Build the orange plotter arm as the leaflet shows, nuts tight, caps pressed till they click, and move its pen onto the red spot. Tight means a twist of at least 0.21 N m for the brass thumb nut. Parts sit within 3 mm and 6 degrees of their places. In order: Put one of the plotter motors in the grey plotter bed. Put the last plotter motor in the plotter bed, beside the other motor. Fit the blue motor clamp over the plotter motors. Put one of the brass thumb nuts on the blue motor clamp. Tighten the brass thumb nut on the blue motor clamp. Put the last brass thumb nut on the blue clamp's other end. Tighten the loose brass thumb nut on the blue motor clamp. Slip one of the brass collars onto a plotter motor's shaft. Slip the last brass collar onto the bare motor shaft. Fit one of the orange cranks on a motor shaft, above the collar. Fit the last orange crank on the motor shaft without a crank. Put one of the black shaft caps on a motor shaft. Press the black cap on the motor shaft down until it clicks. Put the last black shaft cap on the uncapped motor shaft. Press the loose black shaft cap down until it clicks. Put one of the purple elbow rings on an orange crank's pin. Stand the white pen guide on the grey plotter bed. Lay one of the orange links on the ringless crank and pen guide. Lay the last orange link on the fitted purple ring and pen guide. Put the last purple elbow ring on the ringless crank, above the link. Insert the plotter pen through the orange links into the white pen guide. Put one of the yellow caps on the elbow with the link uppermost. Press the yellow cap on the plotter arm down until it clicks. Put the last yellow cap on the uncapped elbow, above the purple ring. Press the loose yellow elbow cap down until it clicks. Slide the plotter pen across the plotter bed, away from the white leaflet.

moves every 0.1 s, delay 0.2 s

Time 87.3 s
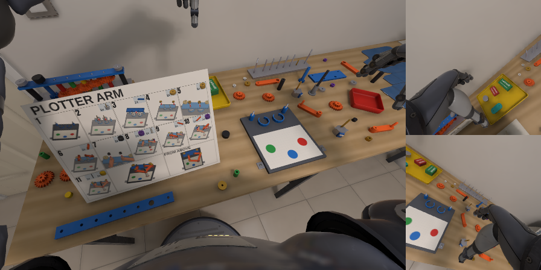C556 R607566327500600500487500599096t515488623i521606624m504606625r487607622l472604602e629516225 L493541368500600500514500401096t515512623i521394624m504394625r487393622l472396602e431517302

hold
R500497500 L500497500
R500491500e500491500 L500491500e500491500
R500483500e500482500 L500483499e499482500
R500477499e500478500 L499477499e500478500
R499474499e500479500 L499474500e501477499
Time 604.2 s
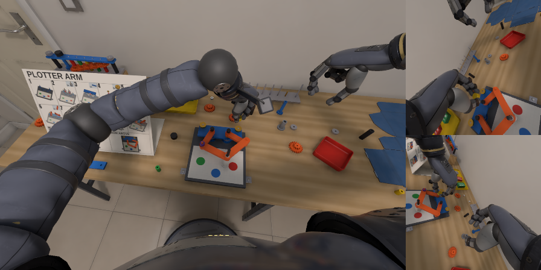C556 R575570326501600500446500584030t516524624i524569626m507570625r490540566l478539559e631572262 L528595329499600500427499432009t516467625i523444625m506442626r490457556l478458551e435574305

L514534499e503494502
L506524500500501499500e498495501
L501513500e498496501
L499506500
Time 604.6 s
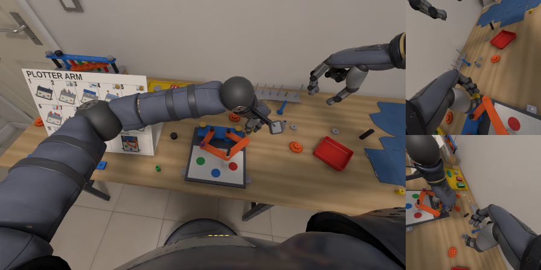C556 R575570326500600500446500584030t516524624i524569626m507570625r490540566l478539559e632572262 L540611327499600500421499439009t516467625i523444625m506442626r489457556l478458551e442573306

hold
L499500500
hold
hold
hold
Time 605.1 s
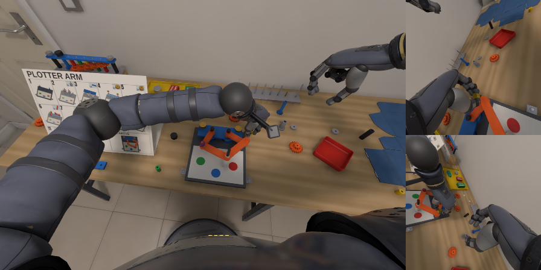C556 R575570326500600500446500584030t516524624i524569626m507570625r490540566l478539559e632572262 L541613327499600500420499439009t516467625i523444625m506442626r489457556l478458551e441572306

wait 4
L499502500e498496501
L499505500e497495501
L499508500e498496501
L499511500t500485495e499497501
L499512500
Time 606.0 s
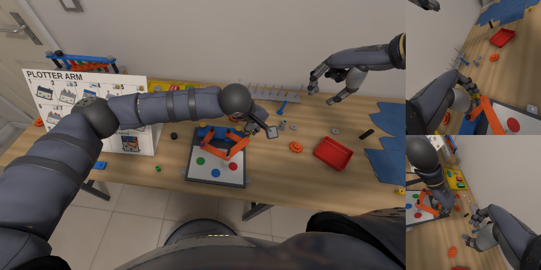C556 R575570326500600500446500584030t516524624i524569626m507570625r490540566l478539559e631572262 L540614327499600500420499439009t516467625i523444625m506442626r489457556l478458551e440571307

L500511500
L500509500
L500507500
L500504499
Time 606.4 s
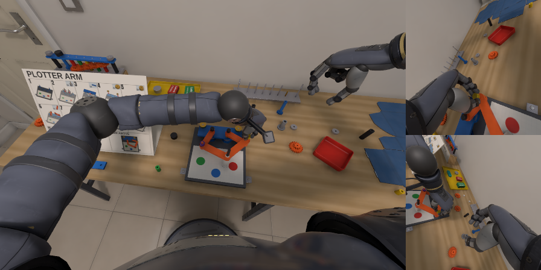C556 R575570326500600500446500584030t516524624i524569626m507570625r490540566l478539559e632572262 L540619328499600500420499439009t515467625i523444625m506442626r489457556l478458551e440571307

L500502499
L500501500
L499501500
L499501500
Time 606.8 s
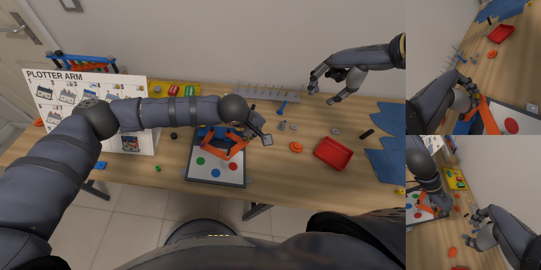C556 R575570326500600500446500584030t516524624i524569626m507570625r490540566l478539559e632572262 L540621327499600500420499439009t515467625i523444625m506442626r489457556l478458551e440572306

L499501501
hold
L500500500
L501500499
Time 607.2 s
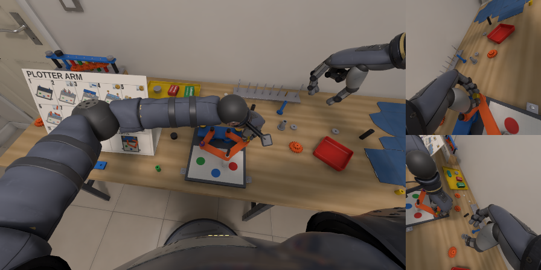C556 R575570326500600500446500584030t516524624i524569626m507570625r490540566l478539559e632572262 L540622328499600500420499439009t515467625i523444625m506442626r489457556l478458551e440572306

L501501499
hold
L499500500
L499500500
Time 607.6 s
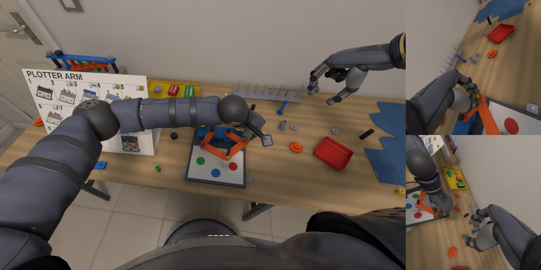C556 R575570326500600500446500584030t516524624i524569626m507570625r490540566l478539559e632572262 L540622327499600500420499439009t515467625i523444625m506442626r489457556l478458551e440572306

L499501500
hold
Lt502485495i499506498m499510495
hold
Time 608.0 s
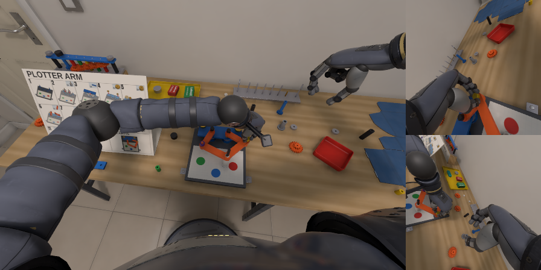C556 R575570326500600500446500584030t516524624i524569626m507570625r490540566l478539559e632572262 L540622327499600500420499439009t515467625i523444625m506442626r489457556l478458551e440573306

hold
Lt500492498i499503499m500505498
Lt499500500i499500500m501500500
Lt499502500i500499500m501498500
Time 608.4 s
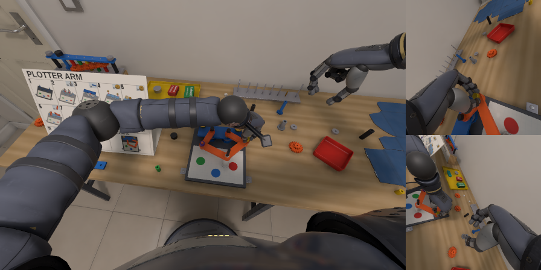C556 R575570326500600500446500584030t516524624i524569626m507570625r490540566l478539559e632572262 L540622327499600500420499439009t516467624i524444625m505442626r489457556l478458551e440573306

Lt499503500i500498500m500497500
Lt500503500i500496500m500496500
Lt500507500i500490500m500491500r500501502l500501501
Lt500505500i500490500r501503503l501503503
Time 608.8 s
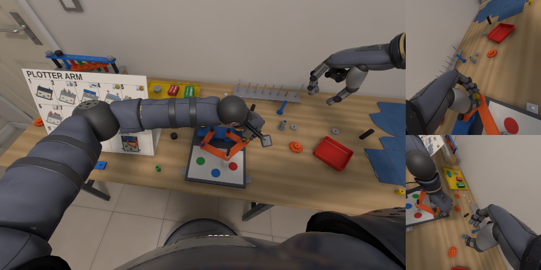C556 R575570326500600500446500584030t516524624i524569626m507570625r490540566l478539559e632572262 L540622327499600500420499439013t515470625i524442626m506440626r489457556l478458551e440573306

Li500493500r500502506l501502505
Lr500501504
Lt500499500r500500503l500500502
L500499500r500500502l500500502
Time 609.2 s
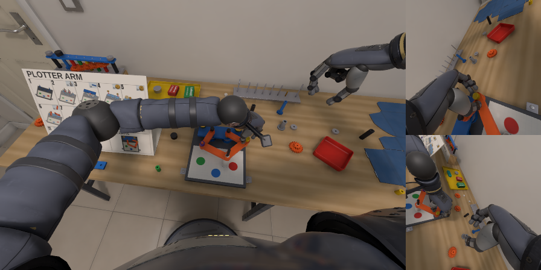C556 R575570326500600500446500584030t516524624i524569626m507570625r490540566l478539559e632572262 L540622327499600500420499439028t515475625i524433626m506432626r490459558l478461553e440573306

L500497500r500500502
L501493500r500500502
L501489501r500500502l501500502
L504488503r500500502
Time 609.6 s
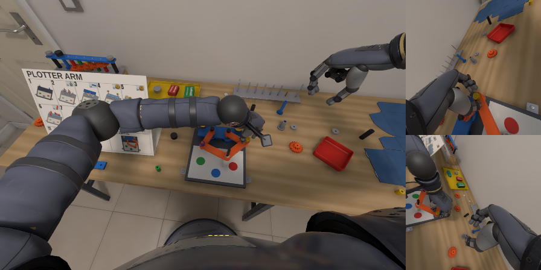C556 R575570326500600500446500584030t516524624i524569626m507570625r490540566l478539559e632572262 L540622328499600500420499439028t515474625i524431626m506431626r490460563l478461557e440572306

L508488506r500500502
L510491508l500500501
L509495507
L506498504
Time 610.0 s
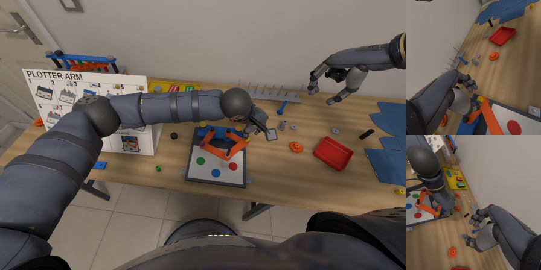C556 R575570326501600500446500584030t516524624i524569626m507570625r490540566l478539559e632572262 L542617329499600500420499439028t515474625i524431626m506431626r490460565l479461559e442569307

hold
hold
hold
hold
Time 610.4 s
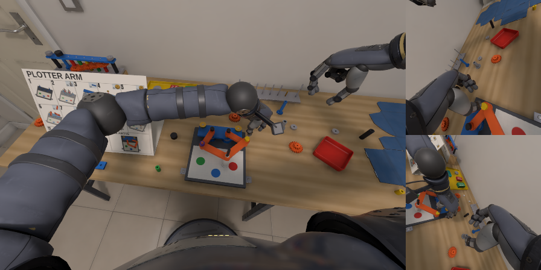C556 R575570326500600500446500584030t516524624i524569626m507570625r490540566l478539559e631572262 L545616331499600500420499439028t515474625i524431626m506431626r490460566l479461559e445568307

hold
L500502500
L499505500500500499500
L499508500
L499509500
L500508500
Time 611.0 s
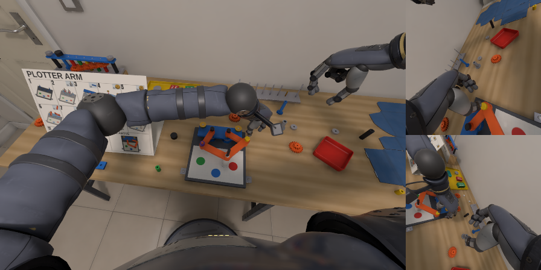C556 R575570326500600500446500584030t516524624i524569626m507570625r490540566l478539559e632572262 L545617331500600500420500439028t515474625i524431626m506431626r490460566l479461559e445569307

L500507500
L500506500
L499507500t500501500
L499509500
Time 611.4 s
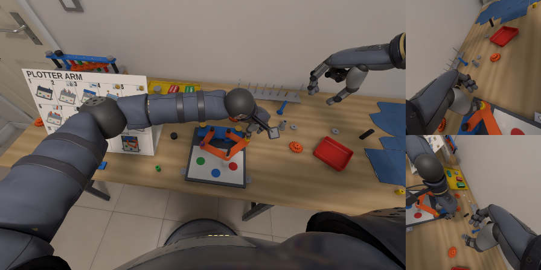C556 R575570326500600500446500584030t516524624i524569626m507570625r490540566l478539559e632572262 L545620331500600500420500439028t515474625i524431626m506431626r490460566l479461559e445571307

L499510501t500502500
L499511501m500501499
L499511500t500503500
hold
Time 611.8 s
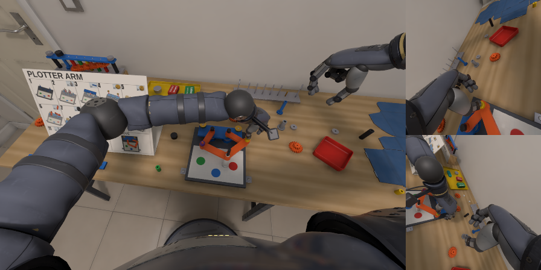C556 R575570326501600500446500584030t516524624i524569626m507570625r490540566l478539559e632572263 L545621331501600500420500440027t515473624i524431626m506431626r490460566l479461559e445571307

L498511501t501504501
Lt501505502
hold
Lt501506502
